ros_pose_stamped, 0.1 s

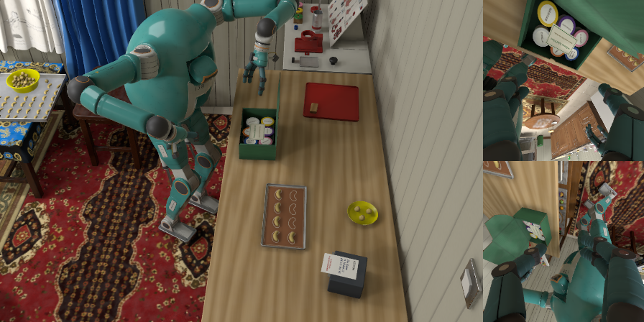R 335 -379 253, -3 61 -79, -79 -50 -35, 52, tips 0 -35 146, 12 34 147, -12 34 147. L 382 8 274, 0 -36 -93, 81 -55 21, 110, tips 0 64 145, 12 -63 146, -12 -63 146. Base. Camera 1246 -1446 1573, -37 59 -71, 85 53 0
right_pose: {position: {x: 0.3353, y: -0.3795, z: 0.2529}, orientation: {x: -0.851, y: 0.414, z: 0.155, w: 0.283}}
right_gripper: {position: 0.0518}
right_thumb: {thumb_x: 0.0000, thumb_y: -0.0351, thumb_z: 0.1457}
right_index: {index_x: 0.0115, index_y: 0.0338, index_z: 0.1468}
right_middle: {middle_x: -0.0115, middle_y: 0.0338, middle_z: 0.1468}
left_pose: {position: {x: 0.3823, y: 0.0078, z: 0.2743}, orientation: {x: 0.875, y: 0.448, z: -0.085, w: 0.164}}
left_gripper: {position: 0.1099}
left_thumb: {thumb_x: 0.0000, thumb_y: 0.0642, thumb_z: 0.1454}
left_index: {index_x: 0.0115, index_y: -0.0626, index_z: 0.1465}
left_middle: {middle_x: -0.0115, middle_y: -0.0630, middle_z: 0.1463}
base: {forward: 0.0000, left: 0.0000, turn_left: 0.000}

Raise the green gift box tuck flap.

right_pose: {position: {x: 0.3351, y: -0.3808, z: 0.2526}, orientation: {x: -0.851, y: 0.414, z: 0.155, w: 0.284}}
right_gripper: {position: 0.0522}
right_thumb: {thumb_x: 0.0000, thumb_y: -0.0354, thumb_z: 0.1458}
right_index: {index_x: 0.0115, index_y: 0.0344, index_z: 0.1467}
right_middle: {middle_x: -0.0115, middle_y: 0.0344, middle_z: 0.1467}
left_pose: {position: {x: 0.3822, y: 0.0065, z: 0.2742}, orientation: {x: 0.875, y: 0.448, z: -0.085, w: 0.163}}
left_gripper: {position: 0.1105}
left_thumb: {thumb_x: 0.0000, thumb_y: 0.0641, thumb_z: 0.1454}
left_index: {index_x: 0.0115, index_y: -0.0630, index_z: 0.1464}
left_middle: {middle_x: -0.0115, middle_y: -0.0631, middle_z: 0.1462}
base: {forward: -0.0055, left: -0.0181, turn_left: 0.034}
